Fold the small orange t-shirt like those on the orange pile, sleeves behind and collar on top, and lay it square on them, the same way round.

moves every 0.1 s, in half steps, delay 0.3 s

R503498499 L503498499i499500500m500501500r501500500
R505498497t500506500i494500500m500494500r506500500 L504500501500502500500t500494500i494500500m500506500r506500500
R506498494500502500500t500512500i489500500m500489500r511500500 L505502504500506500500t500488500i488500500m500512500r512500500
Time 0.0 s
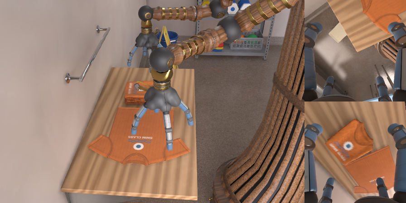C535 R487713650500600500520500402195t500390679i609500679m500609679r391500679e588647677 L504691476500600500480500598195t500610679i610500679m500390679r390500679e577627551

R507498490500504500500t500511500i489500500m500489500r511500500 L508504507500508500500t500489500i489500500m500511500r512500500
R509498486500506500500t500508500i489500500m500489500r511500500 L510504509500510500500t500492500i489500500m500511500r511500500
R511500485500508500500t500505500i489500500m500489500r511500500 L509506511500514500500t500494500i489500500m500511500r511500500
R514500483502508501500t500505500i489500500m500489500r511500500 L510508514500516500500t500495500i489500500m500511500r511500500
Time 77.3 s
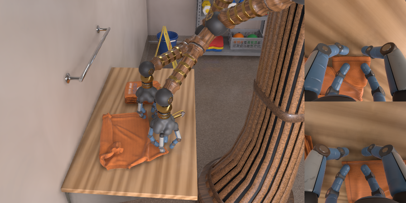C535 R486767599500600500435500424051t500465679i535500679m500535679r465500679e569677660 L507767533500600500598500478050t500535679i535500679m500465679r465500679e571635588

R503500499 L503500499
hold
R503500499 L503502499
R503500499
R504502499 L503502499
hold
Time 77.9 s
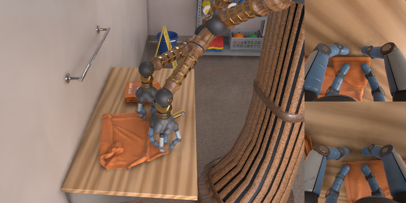C535 R486767599500600500435500424051t500465679i535500679m500535679r465500679e569677660 L507768533500600500598500478050t500535679i535500679m500465679r465500679e571635588

hold
R503500499 L503502499
hold
R503502499 L503502499
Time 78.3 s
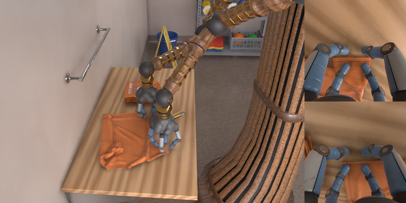C535 R486768599500600500435500424051t500465679i535500679m500535679r465500679e569677660 L507768533500600500598500478050t500535679i535500679m500465679r465500679e571635588

Rm500499500 Lr501500500
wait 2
Rt500504500i496500500m500497501r503500501 Lt500497500i496500500m500503501r503500501
R503502497t500505500i495500500m500496500r504500500 Lt500495500i495500500m500504500r504500500
R504502495t500505500i494500500m500495500r505500500 L504502501t500495500i495500500m500505500r505500500
R504502495t500505500i494500500m500495500r505500500 Lt500495500i494500500m500505500r505500500
Rt500505500i494500500m500495500r504500500 L504502501t500495500i494500500m500504500r504500500
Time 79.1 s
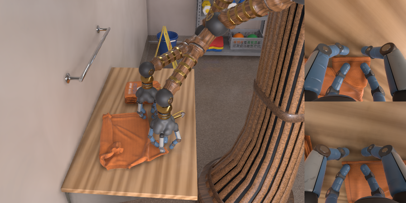C535 R486768598499600500435500424043t500469679i531500679m500532679r469500679e569677659 L507768533499600500598501478043t500531679i531500679m500468679r469500679e571635588

R504500495t500505500i494500500m500495500r504500500 Lt500495500i494500500m500504500r504500500
Rt500505500i494500500m500495500r504500500 L504502501t500495500i494500500m500504501r504500501
R504502495t500505499i494500499m500495500r504500500 Lt500495500i494500500m500504501r504500501
R504502495t500505500i494500499m500495500r504500500 L504502501t500495500i494500499m501505500r505500500
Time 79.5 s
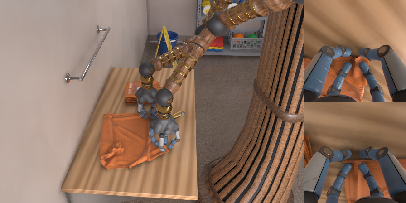C535 R486768598499600500435500424032t500474679i525500679m500526679r473500678e568677659 L507768534499600500598501478033t500525679i525500679m500473678r474500678e571635588

R504500495t500505500i494500499m500495500r504501500 Lt500495500i494500500m501506500r505500500
R504500495t500504500i495500500m500496500r504501500 L504504501t500495500i494500500m501505500r505500500
R504502495t500505500i496500500m500495500r504501500 Lt500495500i494500500m500505500r505500500
R504502493t500505500i495500500m500495500r504500500 L504504501t500494500i494500499m500505500r505500500
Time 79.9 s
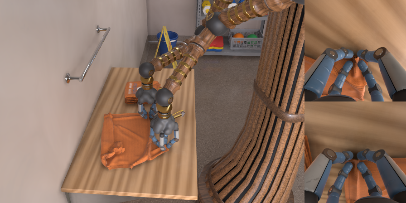C535 R486768597500600500435500424020t500481679i518500679m500520679r478499678e568677659 L507768534499600500598501478021t500519679i519500679m500479679r479500679e571635588

Rt500505500i495500500m500496500r504500500 L504504501t500494500i494500499m500505500r505500500
R504502495t500505500i495500500m500495500r504501500 L504504501t500494499i494500499m500505500r505500500
R504502495t500505500i494500500m501495500r504501500 L504504501t500493499i493500499m500505500r501500500
R504504495t500506499i494500499m501495499r505501500 Lt500493498i492501500m500501499r500500499
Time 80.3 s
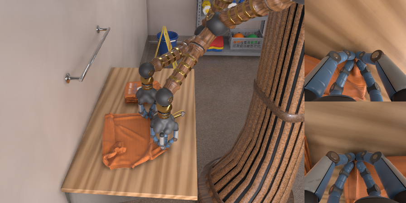C535 R486768596500600500435500424008t500487679i513500679m499515679r483499679e568677658 L507768534499600500598501478008t500512680i513499680m500485679r485500679e571635589

Rt500507499i491501501m501499499r506501500 L504506501t500495498i491501500m500502499r503500499
R503504497t500504498i494501497m502496498r503501498 L503506499t500487492i483501489m501517491r518500491
Rt500515491i481501487m502480489r518500489 L501504496t500479487i473501478m501529482r530500482
R503506497t500524485i468500476m502468480r530500480 L501504496t500474482i465502469m501536474r537500474
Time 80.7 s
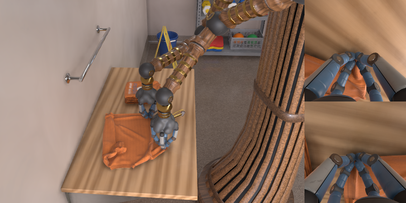C535 R487767595500600500435500424006t500489681i510499682m498514680r484500680e568677658 L507767535499600500598500478005t500510680i508499682m499485680r484500680e572635589

R503502499t500529481i461500470m501462473r536500474 Li465502471m500535474
hold
hold
hold
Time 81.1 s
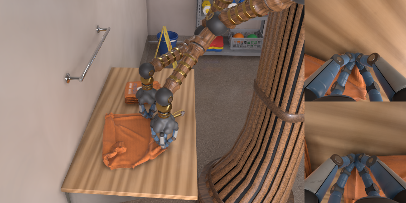C535 R487768595500600500435500424002t500490680i509500681m499512679r486500679e568677658 L507768535500600500598500478001t500508679i508498680m500487679r488501679e571635589

hold
R505498497500502500500 L505500497
R509496499 L508496496
R513492498 L510492495
R516488495500502500500 L514488494501502498500
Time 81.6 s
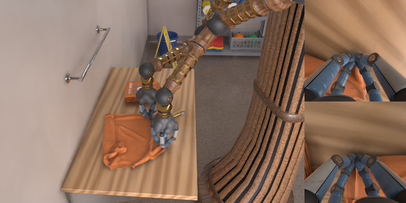C535 R487767595500600500434500425001t500491680i508501680m499511679r487500679e568677658 L507768535500600500598500478001t500508679i508498680m500487679r488501679e572635589

R521490494 L517490493i465502472
R525492495500502500500 L519492491500502500500
R529496494500504500500 L521496492500504500500r534499475
R530498493 L522498490
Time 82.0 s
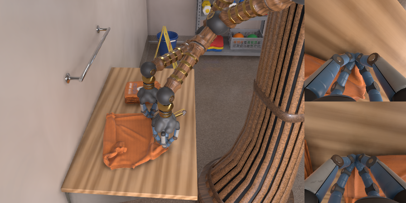C535 R491766594500600500433500426000t500492680i508502680m499512679r487500679e571678658 L510766534500600500597500477001t500508679i508498680m500487679r488501679e573634590

R530498491500502500500 L523498488500502500500
R530498491501504498500 L523498488500504500500
R530498491 L524500489
R530498491502502501500 L524500489500502500500
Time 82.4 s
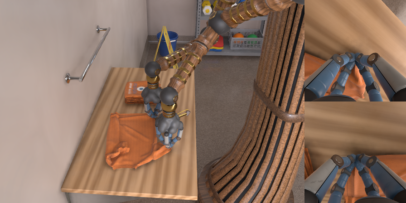C535 R496765593500600499432499427000t500492680i508502680m499512679r487500679e577680658 L514765532500600500597500475001t500508679i508498680m500487679r488501679e575635592

R532498491502504501500 L525498487500504500500
R532498491 L524498489e504500501
R532498491501504498500 L525500487500502500500
R530500491 L525500487500502500500
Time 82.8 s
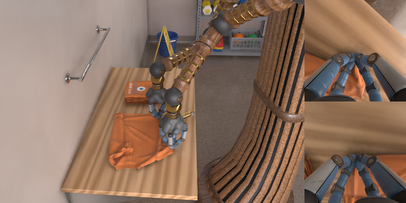C535 R502765591500600500430500429000t500492680i508502680m499512679r487500679e580680659 L519765530500600500596500473001t500508679i508498680m500487679r488501679e578636592

R531500489500502500500 L525500487500504500500
R533498489500504500500 L525498487
R535498490 L526500485500502500500
R533498487500502500500 L525500487502504501500
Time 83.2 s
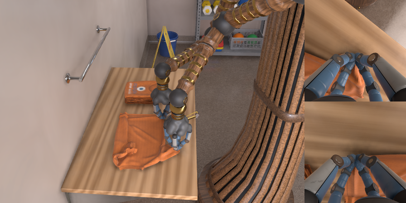C535 R509765589500600500428500431000t500492680i508502680m499512679r487500679e583680661 L524765527500600500595500470001t500508679i508498680m500487679r488501679e581637593

R533498487500504500500 L528498486
R533498487 L528498486500502500500
R533500489501502498500 L526500485500502500500
R530500491501502498500 L523500486500502500500
